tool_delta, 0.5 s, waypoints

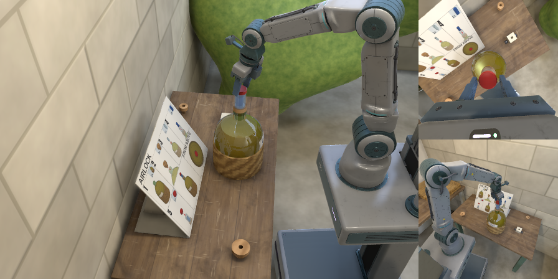R 90 884 1150, -16 98 13, 62 0 79, 50. Base. Camera 1952, -1 70 72, 100 2 0

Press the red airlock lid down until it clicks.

R506499487500476500500 B500500500
